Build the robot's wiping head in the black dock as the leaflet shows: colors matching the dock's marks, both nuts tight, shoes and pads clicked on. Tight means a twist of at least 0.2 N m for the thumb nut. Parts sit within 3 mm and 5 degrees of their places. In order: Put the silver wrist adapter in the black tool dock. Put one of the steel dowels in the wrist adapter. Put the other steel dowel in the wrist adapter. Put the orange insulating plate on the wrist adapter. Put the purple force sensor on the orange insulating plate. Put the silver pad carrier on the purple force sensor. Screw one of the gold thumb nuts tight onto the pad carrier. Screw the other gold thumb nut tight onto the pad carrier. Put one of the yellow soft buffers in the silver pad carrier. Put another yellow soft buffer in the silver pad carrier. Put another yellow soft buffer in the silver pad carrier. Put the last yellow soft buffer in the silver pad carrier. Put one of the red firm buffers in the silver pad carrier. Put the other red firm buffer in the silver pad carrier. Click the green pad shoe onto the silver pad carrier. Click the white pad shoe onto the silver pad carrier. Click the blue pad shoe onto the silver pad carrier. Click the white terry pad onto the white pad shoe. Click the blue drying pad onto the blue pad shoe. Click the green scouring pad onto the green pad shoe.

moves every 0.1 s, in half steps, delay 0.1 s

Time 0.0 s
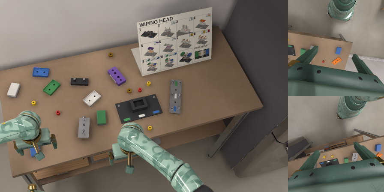C559 R513802359500600500403500475110e563736307 L429804366500600500403500474110e367751329

hold
B501499499
B503496497
R500500500 L500500500 B507492493
L503500501 B511488490
B514484487
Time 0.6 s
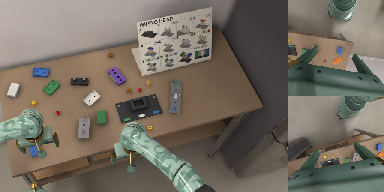C559 R517802361500600500403500476110e566736309 L433804370500600500403500476110e371751334

B517480484
B520476480
B523473478
B525471476
B527469474
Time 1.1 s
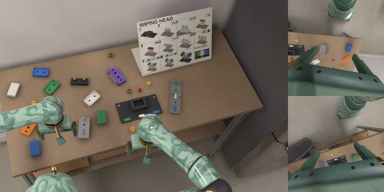C559 R533802370500600500401500483110e578736314 L450804385500600500402500483110e385751353

B528467473
B529465472
B530464471
B530465471
B530465472
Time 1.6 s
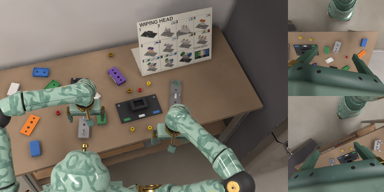C559 R557802381499600500400499493110e596736320 L477804403500600500400500493110e409751379

B529466473
B527467474
B526469475
B524472477
B522475479
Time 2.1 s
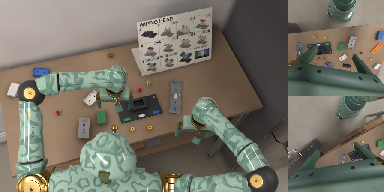C559 R581802388499600500400499503110e613736324 L502804418500600500400500502110e432751400

B519478482
B516482485
B512486488
B508490492
B505494495
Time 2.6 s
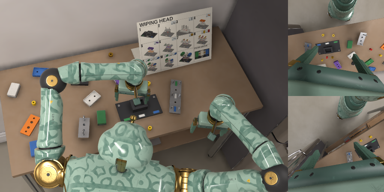C559 R593802391499600500400499508110e623736325 L516804425500600500400500507110e446751410

hold
hold
hold
hold
hold
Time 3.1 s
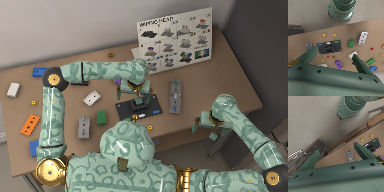C559 R594802391500600500400500508110e623736325 L517804425500600500400500507110e446751411

L481518497500500500462
L457538496500498500500
L435560494500496500500
L422572493500496500500
L415580492500496500500
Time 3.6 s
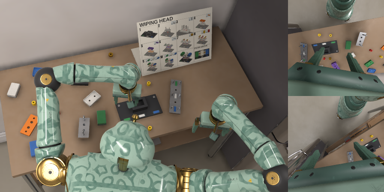C559 R594802391499600500400499508110e623736325 L505815424500600500400500505072e434756413

L410582491500494500500
L410582491500494500500
L410582491500494500500
L412582490500494500500e417562482
L412582490498494501500e420566474
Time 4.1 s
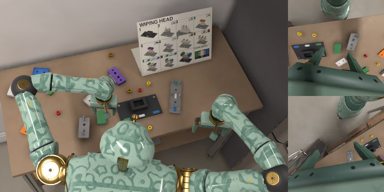C559 R594802391499600500400499508110e623736325 L482837422501600500400501500072e411771410

L415578492499494503500e424562468
L419574492501496502500e436556464
L437558493
L457540494500498500500
L478520498
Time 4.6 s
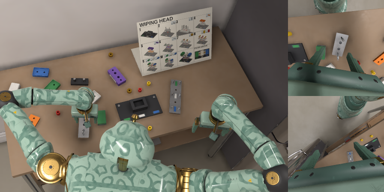C559 R594802391500600500400499508110e623736325 L463855420500600500400500497072e396784402

hold
L500500500
hold
hold
hold
L497520499
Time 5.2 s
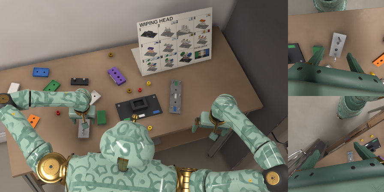C559 R594802391500600500400500508110e623736325 L463855420500600500400500497072e395784401

L493542499
L493554499
L496554500502498499500
L499550498
L499542498
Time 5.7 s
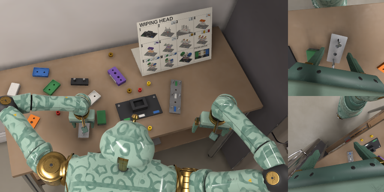C559 R594802391500600500400500508110e623736325 L462869420500600500400500496072e395792402

L500526500500500500500
hold
hold
L499498498500500500460
L499498498500500500460
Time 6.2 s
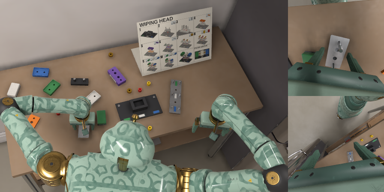C559 R594802391500600500400500508110e623736325 L462871420500600500400500496049e396794402

L500498500500500500460
L500498500500500500490
L502500499500500500490
L502498499500500500490
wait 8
L502474499500504500500
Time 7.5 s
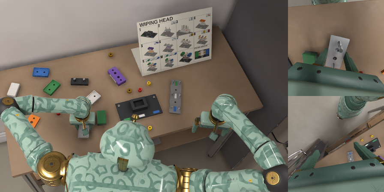C559 R594802391500600500400500508110e623736325 L462871420500600500400500496050e396794402

L507450501500510500500
L525434514500520500500
L547436524500530500500
L566450536500536500500
L577468540501540502500
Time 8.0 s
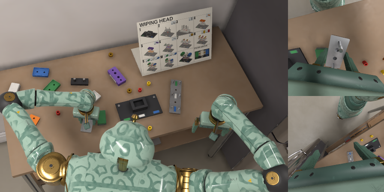C559 R594802391500600500400500508110e623735325 L471858424500600500401500516050e403786407

L580482543502542499500
L579490541502544499500
L577494540502544499500
L577496540502546499500
L577498540502546499500
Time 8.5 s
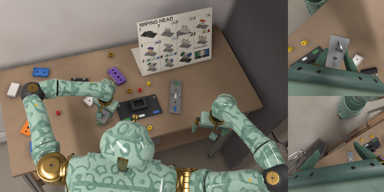C559 R594802391500600500400500508110e623735325 L491855435499600500415499553050e423787418

L577498542502546499500
L576498543502546499500
L577496542501544497500
L579498541502542499500
L580498543502542499500
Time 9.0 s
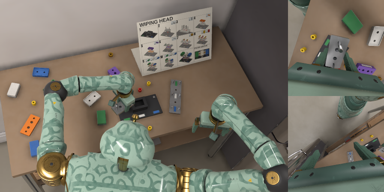C559 R594802391500600500400500508110e623735325 L511855446500600500443500582050e444792422

L580502543502538499500
L573506542502532499500
L556512531502524499500
L534516521502516499500
L515512509502508499500
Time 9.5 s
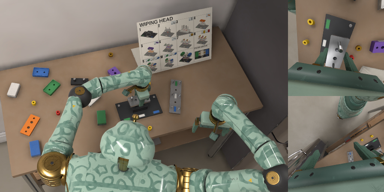C559 R594802391500600500400500508110e623735325 L528858455500600499466501594050e465797420

hold
L498500501
hold
hold
hold
L497498499
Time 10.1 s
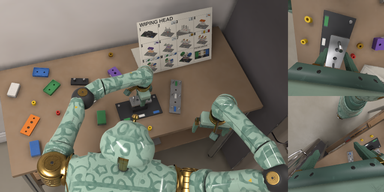C559 R594802391500600500400500508110e623736325 L528859456500600500468500595050e466798420

L496498500
L494500500502500499500
L492502501
L494504500
L498506501
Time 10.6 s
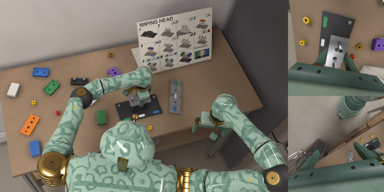C559 R594802391500600500400500508110e623736325 L527860456500600501468500595050e464798420

L500508500
L501508497
L499508498
L499508498
L500510500
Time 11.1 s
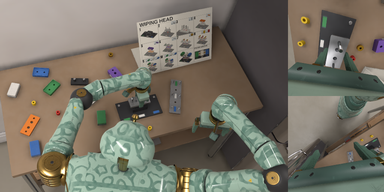C559 R594802391500600500400500508110e623736325 L527863456500600500468500595050e464800420

L500510500
L500510500
L498510501
L498508501
L500506500
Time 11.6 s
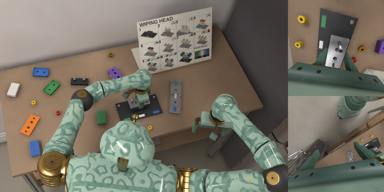C559 R594802391500600500400500508110e623736325 L527866456500600500468500595050e465802420

L500504500
hold
hold
L500498500500500500500
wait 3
L500500500500500500510
L500500500500500500508
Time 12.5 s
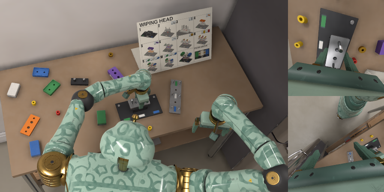C559 R594802391500600500400500508110e623736325 L527866456500600500467500595050e465802419

hold
hold
hold
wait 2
L499498498
L499488498
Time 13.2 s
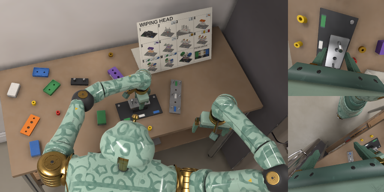C559 R594802391500600500400500508110e623736325 L527866456500600500467500595058e465802419

L499466498502500499500
L496440500
L487412499
L467410498
L428438497500498500500
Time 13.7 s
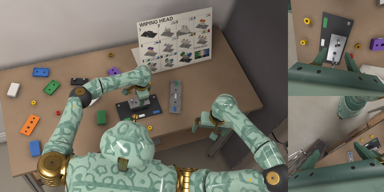C559 R594802391500600500400500508110e623736325 L525852456501600501467499595058e460793421

L391474497498496501500
L371496496498496501500
L371504496498496501500
L373508495498496501500
L375508495498494501500
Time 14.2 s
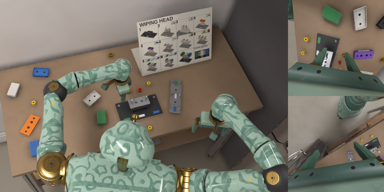C559 R594802391499600500400499508110e623736325 L494847455501600501464499593058e430791420

L373510495498494501500
L371510496498494501500
L373510495
L373508495499496503500
L373508495499494503500
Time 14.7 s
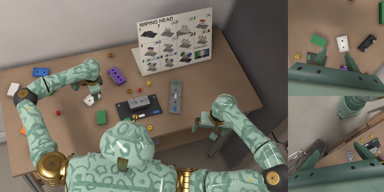C559 R594802391499600500400499508110e623736325 L462849454501600501460500592058e405793409

L373508495500494500500
L373508495500496500500
L376508497500496500500
L376508497499494503500
L377508496
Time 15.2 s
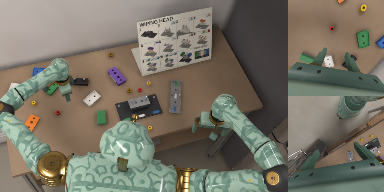C559 R594802391499600500400499508110e623736325 L432851453501600501456500590058e388795393

L382508496500496500500
L395506497
L419504496501498502500
L447502498501498502500
L474500500
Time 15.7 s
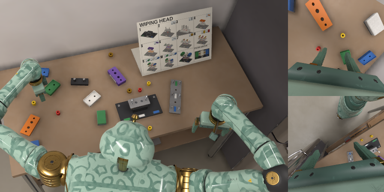C559 R594802391500600500400500508110e623736325 L405853452501600501454500589058e381795384

hold
hold
L502500499
B503498496
B508493488
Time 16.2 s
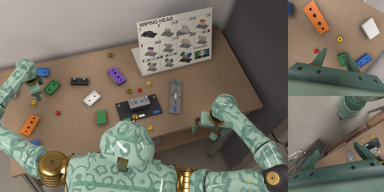C559 R594801391500600500400500508110e624736325 L405853453501600501454499589058e381795384

B514487478
B519482469
B523478463
B525476459
B525476459
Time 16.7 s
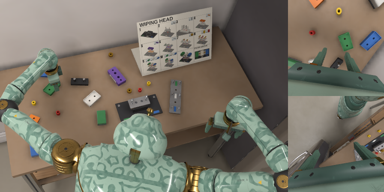C559 R612802390500600500402500519110e634736321 L431853473501600501464500593058e400795407

B523478462
B520481467
B516486475
B510492485
hold
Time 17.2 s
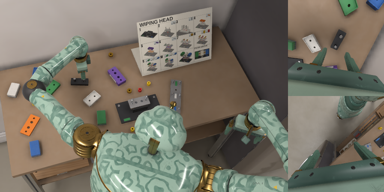C559 R628802387499600500404499530110e642736316 L457853488500600501474500597058e418795426

hold
hold
hold
hold
hold
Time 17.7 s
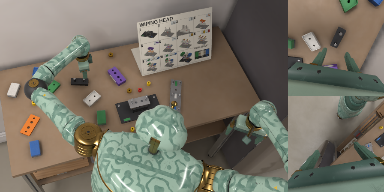C559 R628802387500600500405500530110e642736316 L457853488501600501474500597058e419795426

hold
L499518498500500500476
L501536497
L500544496
L500536496498500501500
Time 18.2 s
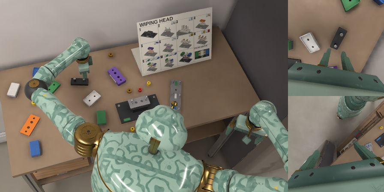C559 R628802387500600500405500530110e642736316 L456859488501600500474500597034e419797426

L501520497
hold
hold
hold
L497518497
L494536496503502501500
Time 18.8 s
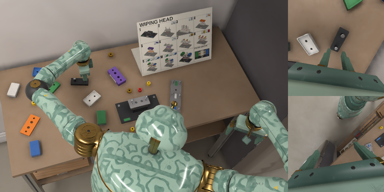C559 R628802387500600500405500530110e642735316 L457862488500600500474500597034e419799427

L494542496
L497536499
L500522500
hold
L499500498
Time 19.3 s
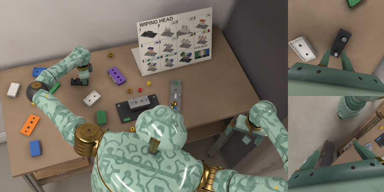C559 R628802387500600500405500530110e642736316 L456871487500600501475499597034e419801426

L499500498500500500466
hold
hold
hold
hold
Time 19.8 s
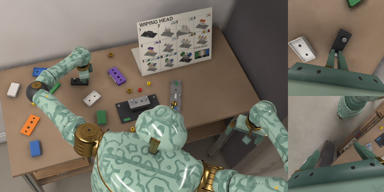C559 R628802387500600500405500530110e642736316 L456871487500600501475499597011e419801426

hold
L507472497
L520448496
L560444493500498500500
L599460488
L620472486500498500500
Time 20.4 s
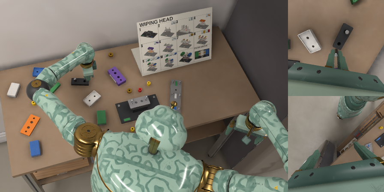C559 R628802387500600500405500530110e642735316 L467861486500600501474499597011e422799430

L625480484499496498500
L627484483499496498500e566492551
L627486483499496498500
L627486477499496498500
L624484465499496498500
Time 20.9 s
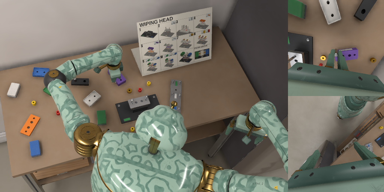C559 R628802387500600500405500530110e642735316 L503857481500600500470500595011e439798442

L612484446500496500500
L595484425
L569488405499498498500
L545492398497498499500
L524506417497498499500
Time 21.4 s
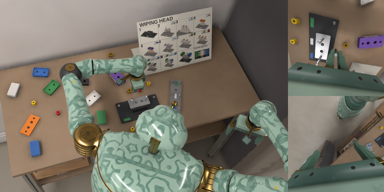C559 R628802387500600500405500530110e642736316 L522854462500600501468499595011e451794447

L512518445
L504516472
hold
hold
hold
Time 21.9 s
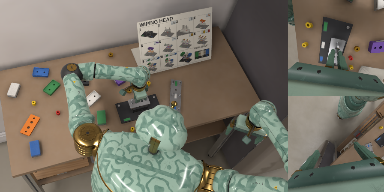C559 R628802387500600500405500530110e642736316 L524857454501600500467500595011e452795447

L500500500
L501502502
L501504502502500499500
L500508500
L500510500
L500512500
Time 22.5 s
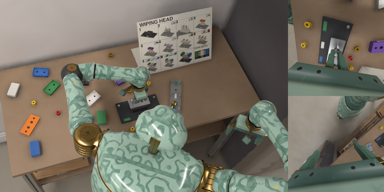C559 R628802387500600500405500530110e642736316 L524858455501600501467500595011e452797447

L500510500
L499510498
L500514500
L500514500
L500510500
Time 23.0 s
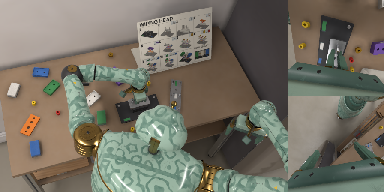C559 R628802387500600500405500530110e642736316 L524862455501600501467500595011e452799447

hold
L500504500
hold
hold
L500500500
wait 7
L500500500500500500510
hold
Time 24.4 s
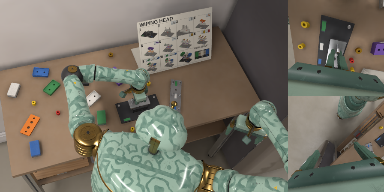C559 R628802387500600500405500530110e642736316 L524862455501600501467500595013e452799447

hold
hold
L499492498
L499470498
L496446502
L480430508
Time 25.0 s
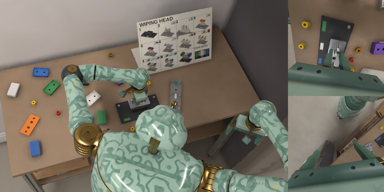C559 R628802387500600500405500530110e642736316 L524858455501600501467500595021e452795447

L456430518
L421460530
L397496540501502502500
L384518545
L384524545499504503513
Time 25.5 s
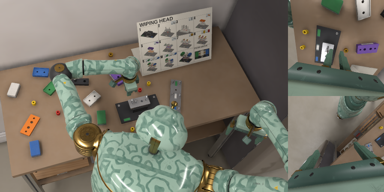C559 R628802387500600500405499530110e642736316 L506849462501600501468499595021e435792440

L384524545
L386524544500504500500
L386524544
L385526547501504502500
L385526547
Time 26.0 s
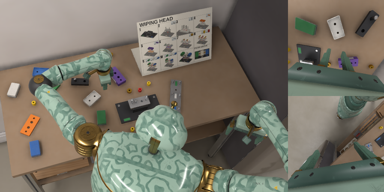C559 R628802387500600500405499530110e642736316 L474856475501600500472500596034e419795427

L386524544501502502500
L390524543503502501500
L399522539
L424516531500502500500
L446510522
